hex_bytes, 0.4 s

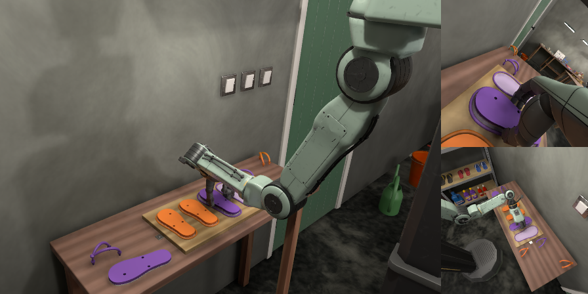R 38 775 1176, 3 100 1, 73 -3 68, 56, tips 19 17 149, 31 95 150, 8 91 150, -13 51 67. Camera 1616, 2 43 90, 100 -5 0

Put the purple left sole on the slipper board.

8008008008008008007C37F3799800801841800800834801800800800
